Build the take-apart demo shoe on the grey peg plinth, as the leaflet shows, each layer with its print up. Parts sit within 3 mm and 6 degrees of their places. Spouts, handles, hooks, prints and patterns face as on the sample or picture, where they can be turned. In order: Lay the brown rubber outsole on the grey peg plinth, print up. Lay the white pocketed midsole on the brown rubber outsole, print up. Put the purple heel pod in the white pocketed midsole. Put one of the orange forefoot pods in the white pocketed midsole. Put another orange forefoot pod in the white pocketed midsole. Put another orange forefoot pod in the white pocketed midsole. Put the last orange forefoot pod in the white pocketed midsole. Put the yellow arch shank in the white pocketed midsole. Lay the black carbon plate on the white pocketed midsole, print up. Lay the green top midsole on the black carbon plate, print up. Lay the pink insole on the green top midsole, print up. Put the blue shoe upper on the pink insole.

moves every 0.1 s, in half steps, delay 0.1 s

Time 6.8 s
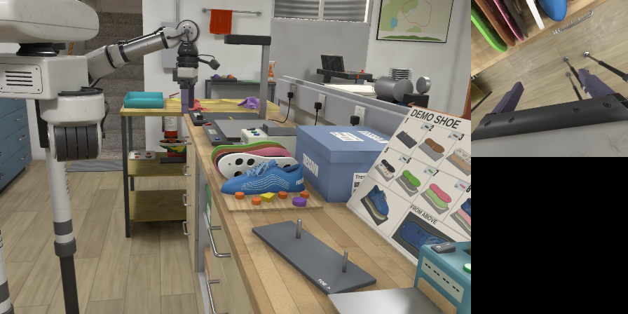C515 R463545563500600499496499400110e379520554

hold
Re503512505
Re511530514
Re521544520
Re516536515
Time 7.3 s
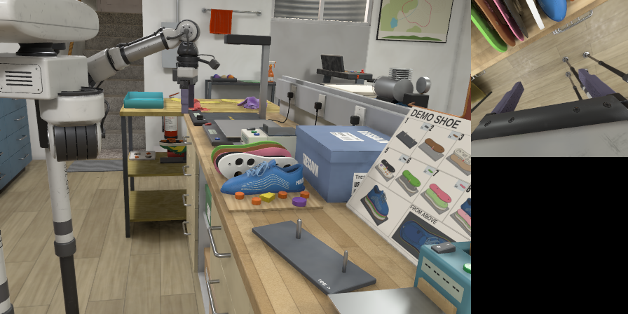C515 R463545563500600499496499400110e380522555

hold
hold
hold
B500502500
B500508500
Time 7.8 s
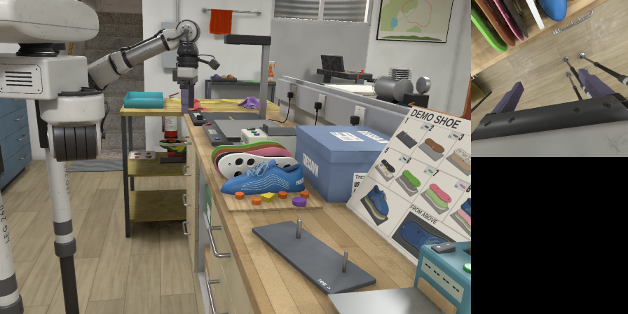C515 R463545563500600499496499400110e382527557

B500516500
B500523500
B500529500
B500534500
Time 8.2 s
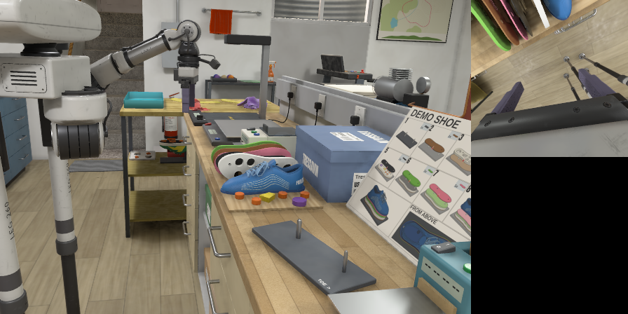C515 R463545568500600499496499400110e382527563

B500538500
B500540500
B500540500
B500539500
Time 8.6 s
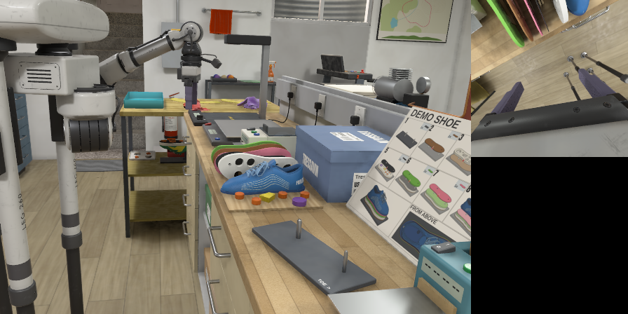C515 R464545584500600499496499400110e383527579

B500536500
B500533500
B500528500
B500521500
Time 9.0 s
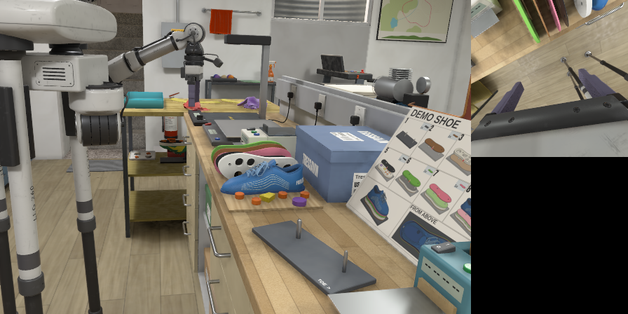C515 R464546600500600499496499400110e383527594

B500514500
B500507500
hold
hold
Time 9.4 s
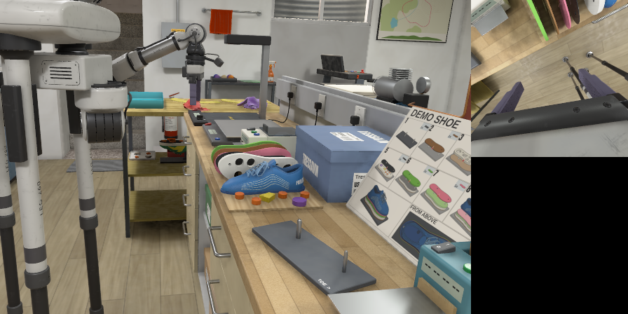C515 R465546607500600499496499400110e383527601

hold
hold
hold
R508504498500500500460e504492499
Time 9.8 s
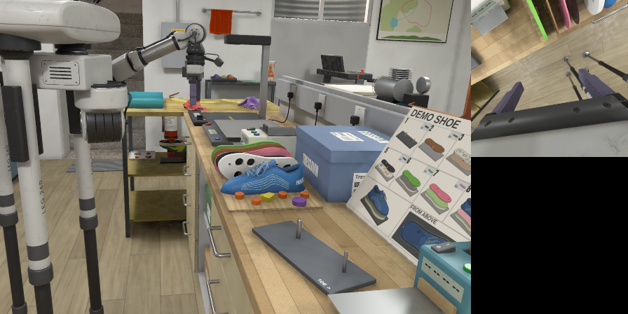C515 R465545606500600499496499400110e383527601

R519510496500498500460e505482497
R537520493500494500460e511464493
R555528491500492500500e525450492
R573536489500492500460e544468502
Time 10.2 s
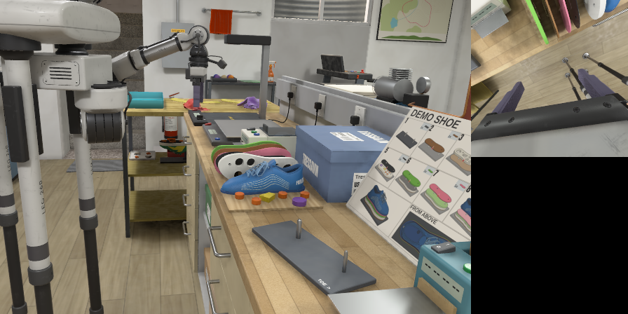C515 R469548606500600499498499400100e385523600

R583542487500490498460e564492512
R590544488500488498460e573506516
R590544488502488498465e577510515
R589544486502490500500e578510511
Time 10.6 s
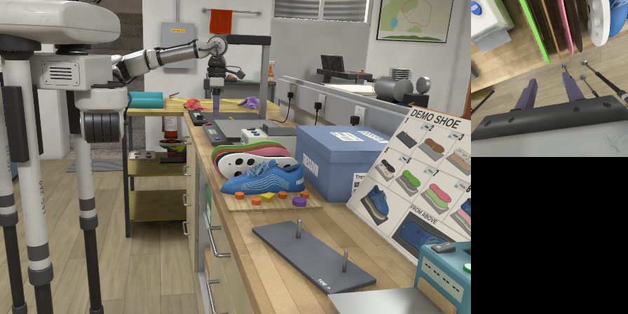C515 R485556603499600499505499400043e397519602

R587546486502490500500e580514508
R585544487500488498500e577516505
R577542488500490498500e568514501
R559538491500492498500
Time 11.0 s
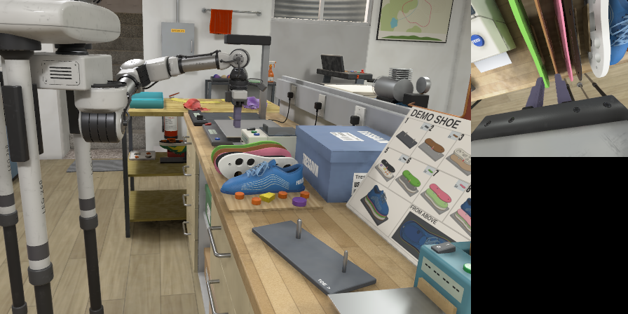C515 R504566600499600500514500401022e414522604

R542532495502494498500
R522524497
R508514498
R502506500500500500500
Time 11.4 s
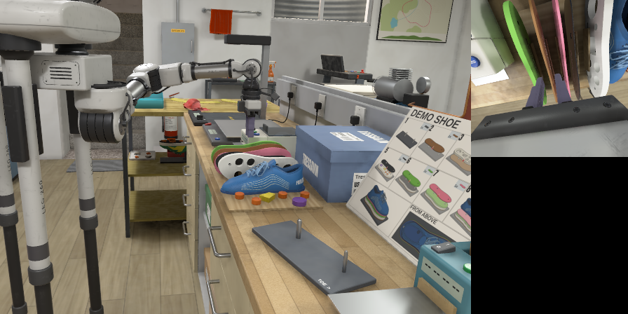C515 R514573598500600500518500402022e423525604

hold
hold
R500500500
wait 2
R500506500
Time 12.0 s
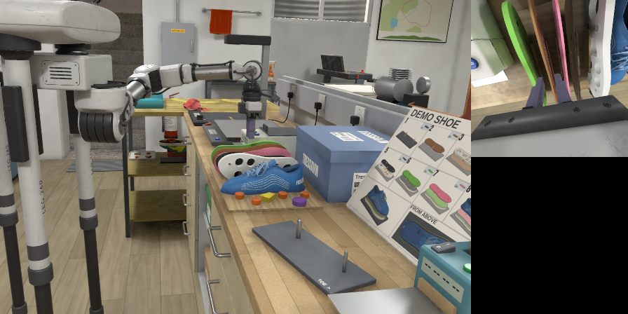C515 R514574598500600500518500402022e423525604

R500512502
R500524502
R501534504
R499548504e497520505
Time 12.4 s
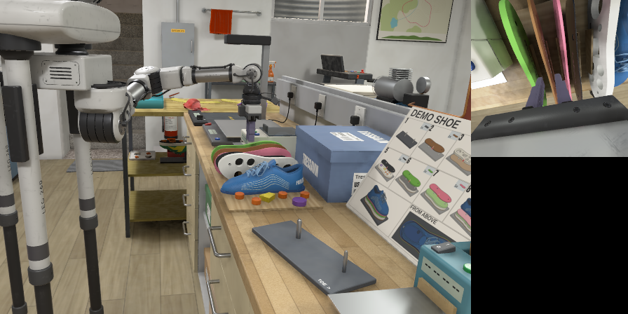C515 R514577599500600500518500402022e423527604

R500556502e497522505
R500558500e495524505
R500552500
R500538502
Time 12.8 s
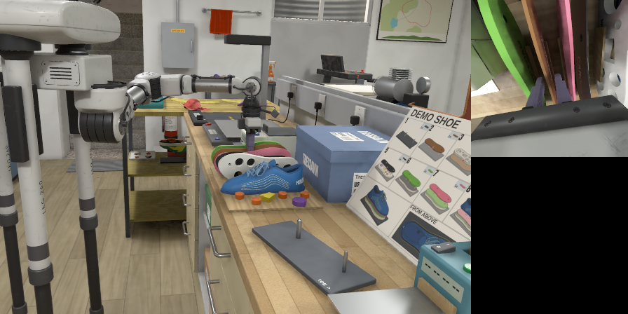C515 R514589599500600500518500402022e423532605

R500520502
R500508500
hold
hold
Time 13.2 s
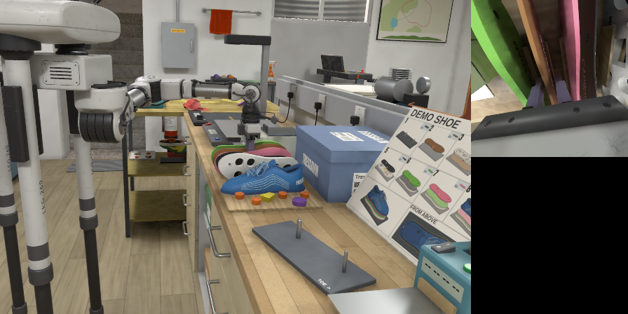C515 R514593599500600500518500402022e423535606

R500500500500502500478
hold
hold
hold
hold
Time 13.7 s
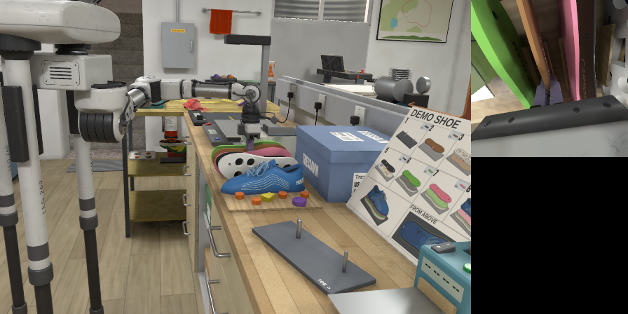C515 R514593599500600500517500401005e423535606

hold
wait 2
R500494500
R500484500
R500464500
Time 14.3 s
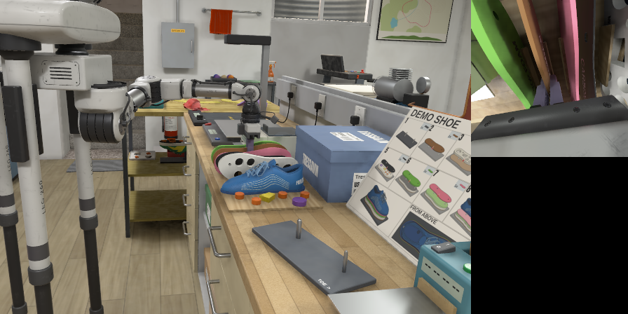C515 R514592599500600500517500401005e423535606

R500444500
R501422494e502456491
R503412485500504500500e508450488
R509414469500508500500e515454486
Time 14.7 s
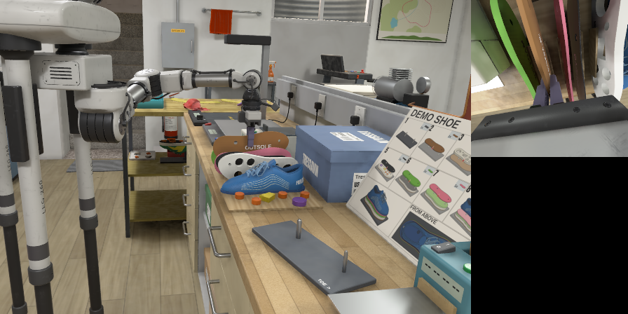C515 R514579598500600500517500401005e423529605

R516426453500514500500
R524446433500520500500
R528466418500524500500
R532480407500526500500e550488484
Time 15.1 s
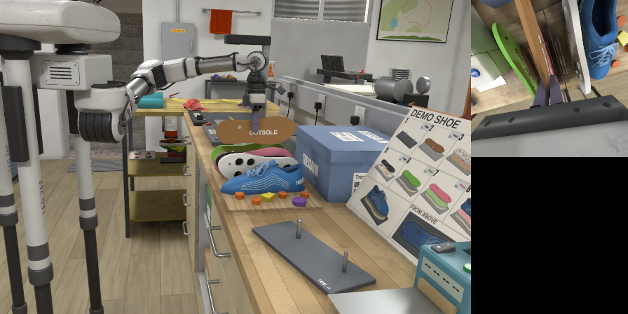C515 R518565587500600500505500400005e428521602

R533488402500528500500e553488482
R534492400500528500500e555490479
R535494402500528500500e558494476
R535496402500528500500e563494471
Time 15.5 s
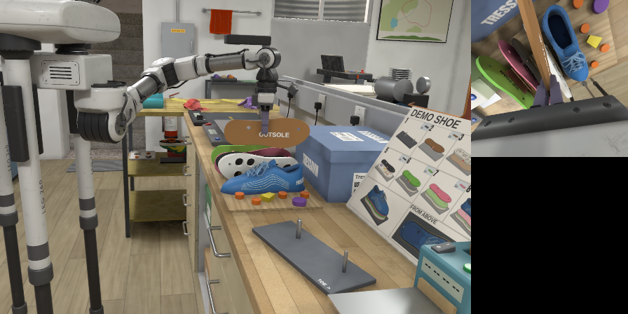C515 R525563566500600501485501401005e439519598

R534498400498528500500e565496469
R534502400498528500500e566500466
R534506400500528500500e565502462
R535512402500528500500e566504458
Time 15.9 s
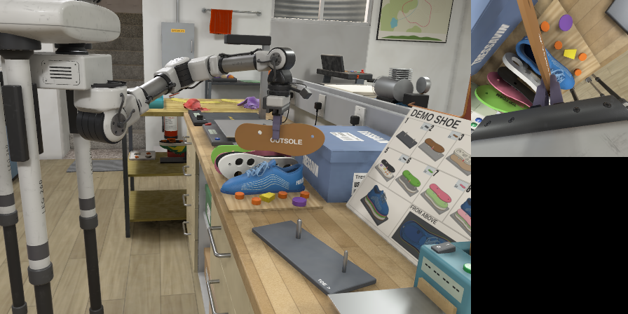C515 R532562545500600500465500406005e453518591

R535514402500528500500e565506454
R534518400500528498500e563510453
R534520398500528498500e566512446
R536520399500528500500e564512440
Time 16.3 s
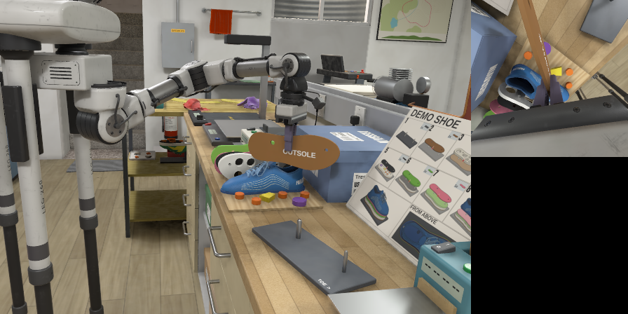C515 R539566523500600500446500416005e467519581

R536520399500530500500e563512434
R534520400500530500500e558514431
R534520400500528498500e557514425
R536518397498528498500e552516422
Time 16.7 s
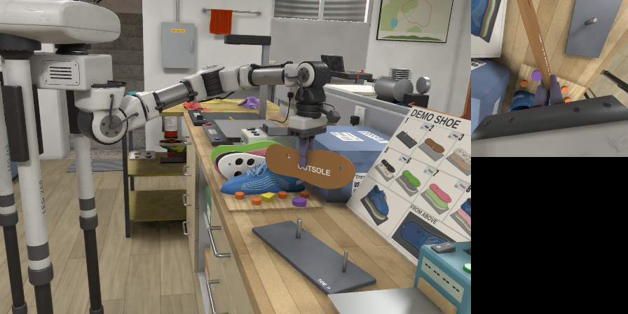C515 R547570501500600501429500430005e481522567

R536518397498528500500e549516417
R535520402500528500500e544518414
R532520407500526498500e536514416
R527520422500522498500
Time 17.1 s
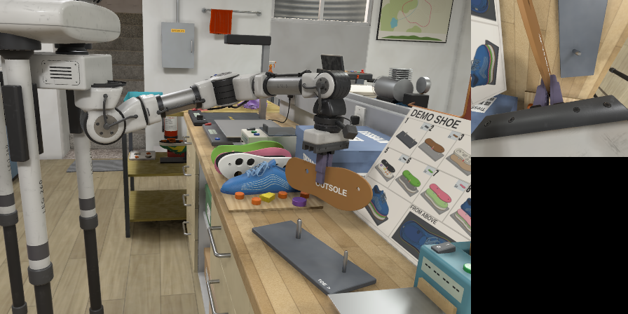C515 R554575480499600500416500446005e492525549

R522518442500516498500
R512514464500510500500
R506510482500506500500
R503506493
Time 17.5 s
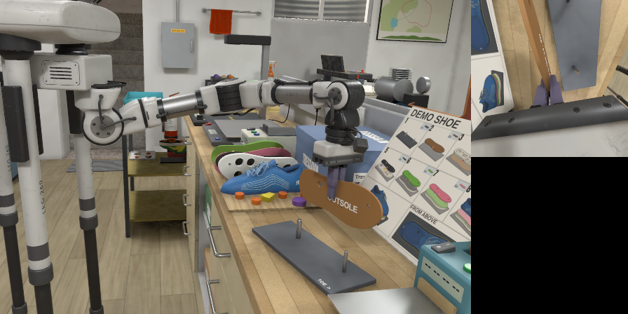C515 R558578469500600501411500455005e496528536

hold
hold
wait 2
R502510500497500503500
R505526497495500507500
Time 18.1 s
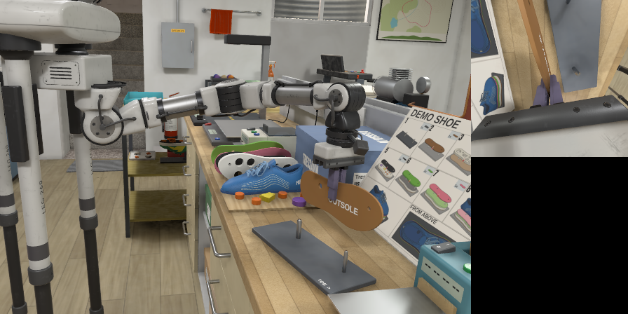C515 R558579468500600500410500456005e497529535

R511546493492500512500
R512558491491502514500
R509556494494500512500e508532482
R505546497497500505500e506522490
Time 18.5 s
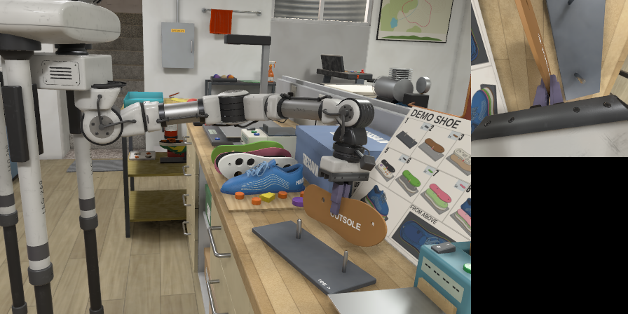C515 R560589467491599495411489457005e498536532

R502528500e502510500
R500514500500500500510e498506502
R500504500500500500507
hold
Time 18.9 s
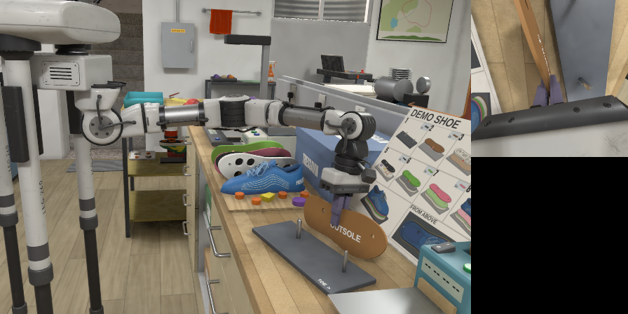C515 R560595467490599494411488456005e499539531

R500500500
hold
hold
R500502500
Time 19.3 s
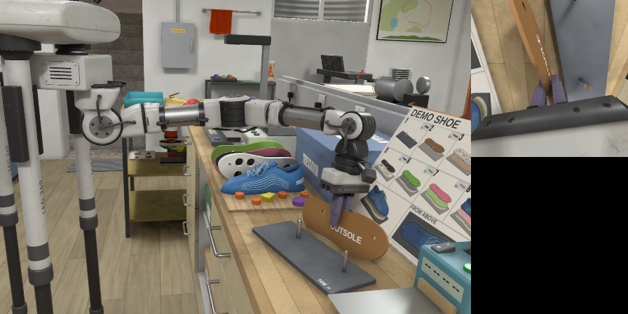C515 R560595467490599494411488457012e499539531

R498508500
R496518501502500498500
R497530503
R495536503503500495500
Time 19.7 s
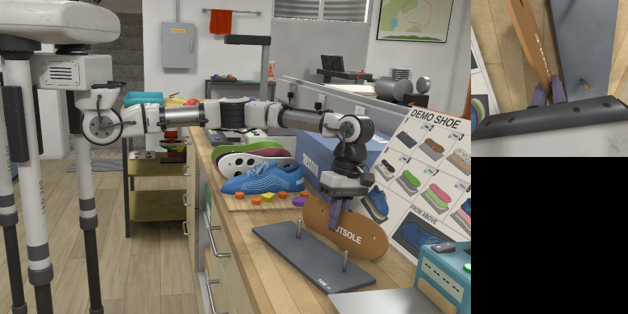C515 R560597467491599495411489457012e499540532

R497532503
R497522503502500498516
R505514503503500495500
R512508506505500493532
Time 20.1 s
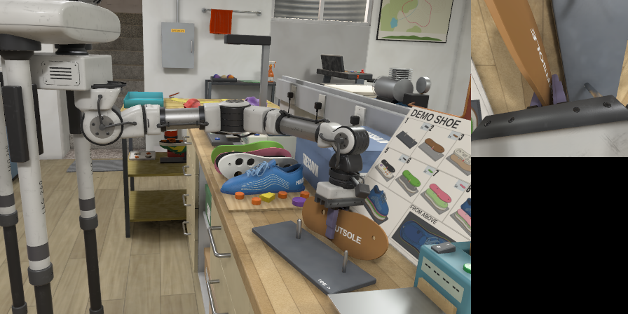C515 R559603468493600496410492456012e499543534

R514504507505500493500
R516506509503500493540
R523510509503500493539
R525510513503500495540e499494494
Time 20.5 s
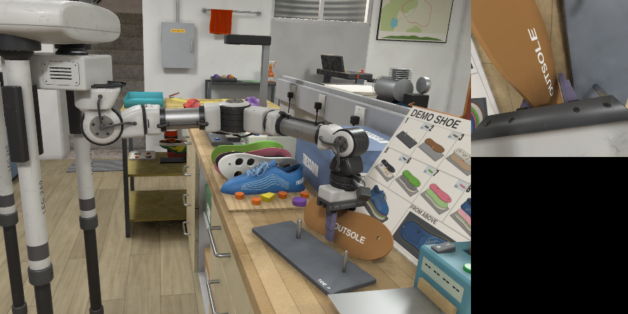C515 R562605469498600499410498456043e499543534

R521506512502500498527e502496491
R516500509500500498519
R511500504
R509500504500500500508
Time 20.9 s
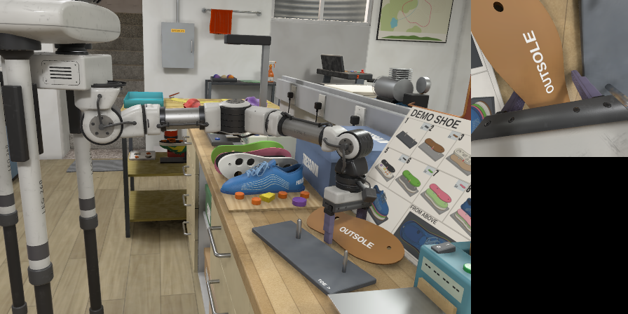C515 R567606471500600500410500456084e499543533

R507500505
R507500503500500500507
R504500501
R504500501
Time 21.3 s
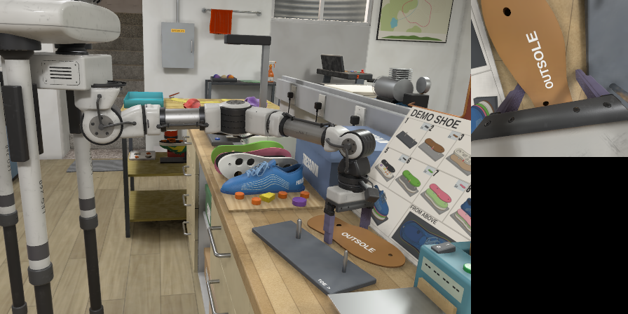C515 R568606472500600500410500456099e499543532

hold
hold
hold
R507500503
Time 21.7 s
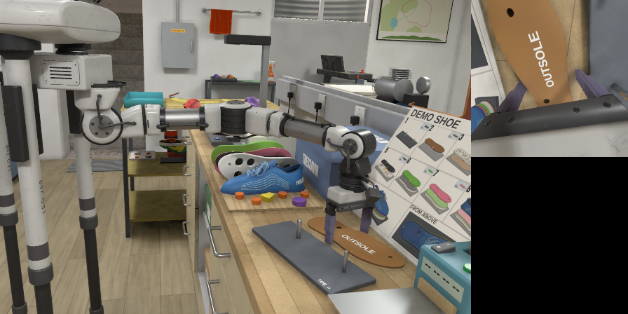C515 R569606472500600500410500456099e499543531

R511500504
R509500502
hold
hold
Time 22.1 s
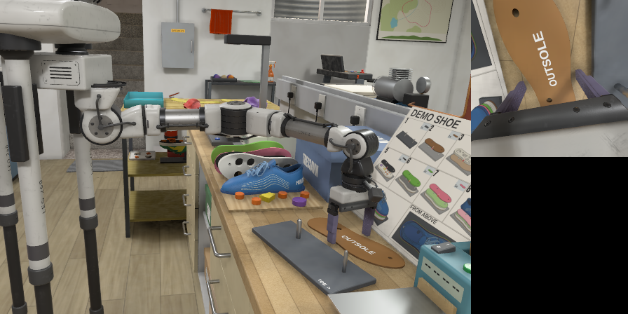C515 R570606473500600500410500456099e500544530

hold
R502504500502494500492
R502510502502488500476
R502508500502490500500
hold
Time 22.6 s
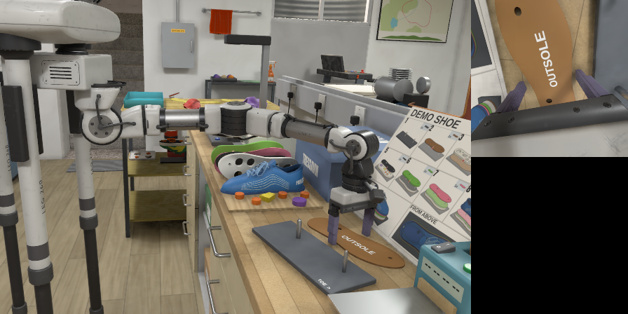C515 R571607473500600501412501453099e500544529

R500502500
hold
hold
hold
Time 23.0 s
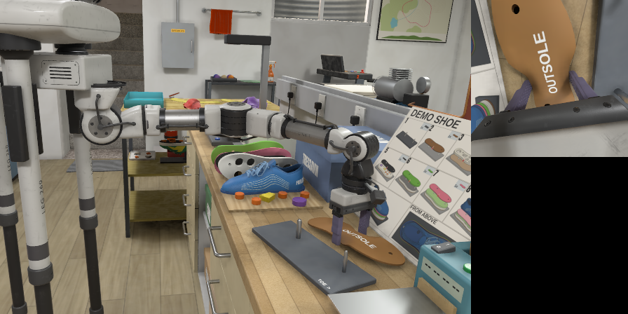C515 R570607472500600501413501451076e500544529

hold
R502498502
R500492500
R500478498
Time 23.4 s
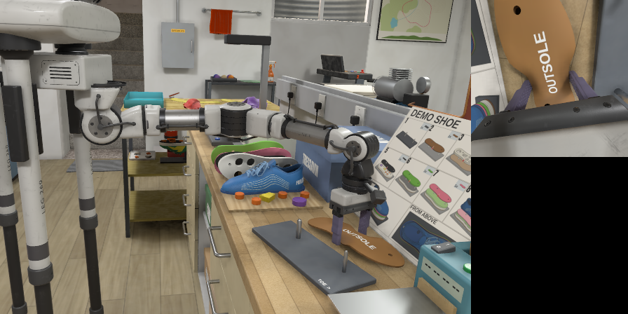C515 R571607473500600501413501451075e500544529

R495462497
R488450492500502498500e496468509
R476446485
R465448479500502500500
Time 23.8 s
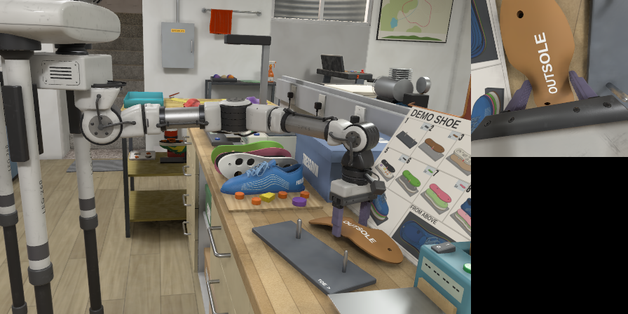C515 R570600472501600501413501451075e499540530

R453454472500502502500
R445458467500504500500
R443462466e494472512
R443468468500502500500e494474510
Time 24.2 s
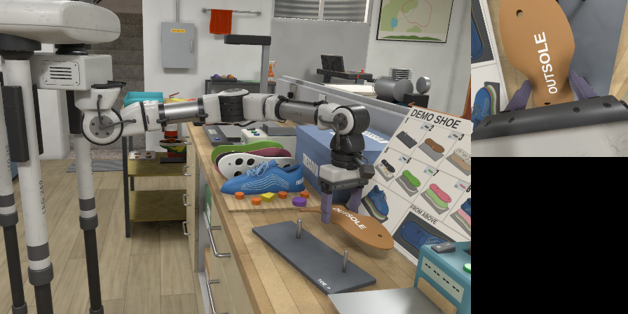C515 R560590466501600501412501453075e498535533

R443480466500504502500e497482503
R445494467
R448506469
R457516473500502500500
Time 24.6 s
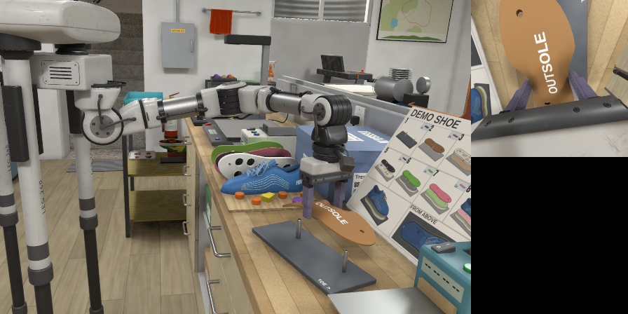C515 R548585459501600501411502455075e497531535

R466520479
R481518488
R491512496
hold
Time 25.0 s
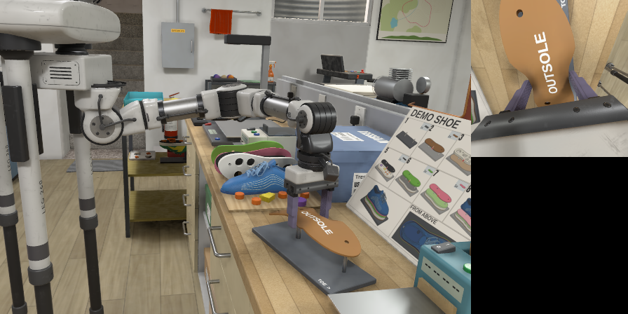C515 R541589455501600501410502456075e497532535

hold
R500500500
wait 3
R500502500
R498504500
R498510502
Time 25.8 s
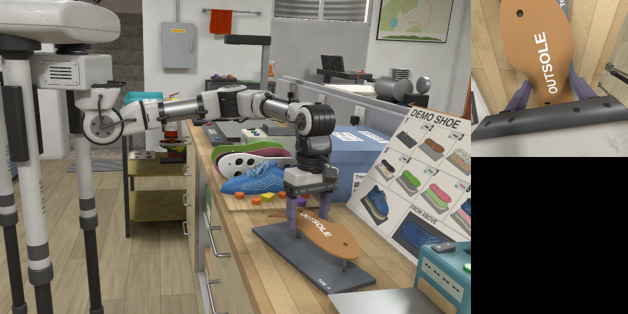C515 R540590455501600501410501456075e497533535

R498514502
R498518502e500504502
R500520500e499504504
R502518498e502506498
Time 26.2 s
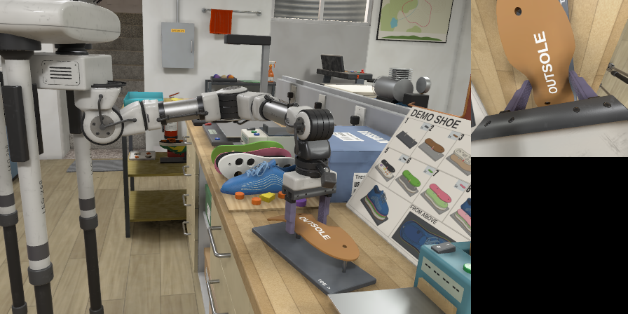C515 R540593455501600501410501456075e498534536

R502514498e502508498
R502510498e502506498
R502508498e502506498
R501506496e501502496
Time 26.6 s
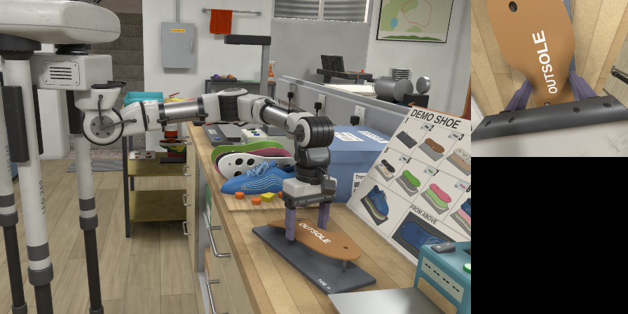C515 R540596455501600501410501456075e498535535

R502508498e501500496
R502508498
R500510500
R500508500
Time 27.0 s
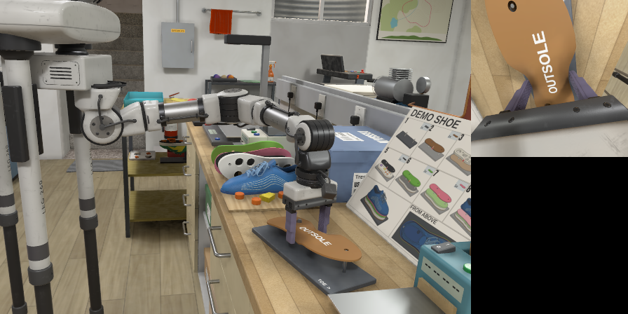C515 R541598454501600501410501456075e498536535

R500506502
hold
hold
hold
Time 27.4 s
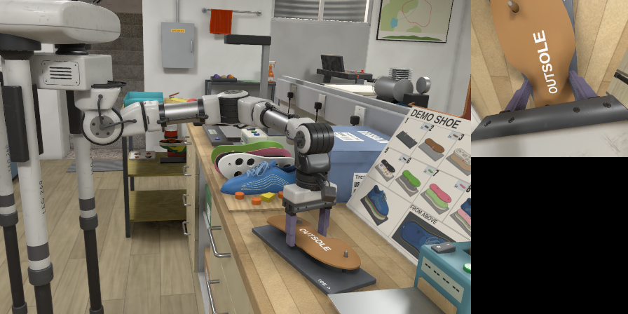C515 R541599455501600501410502456075e498537535

R498502500
R498506500
R500512500
R500518500
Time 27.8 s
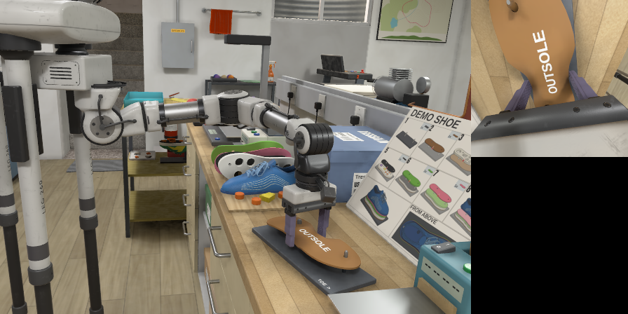C515 R540600455501600501410502456075e498537535

R500518498
R500516498
R500510500
R500506500
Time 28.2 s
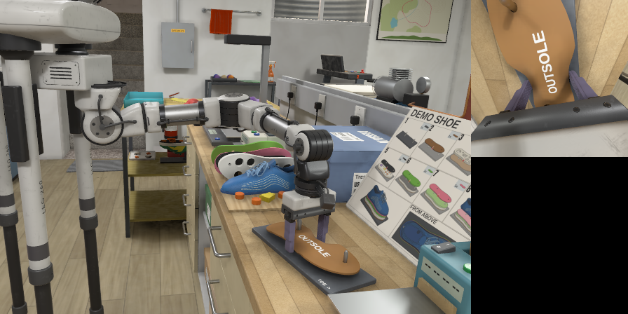C515 R540603454501600501410501456075e498539535

hold
hold
R500502500500500500518
hold
hold
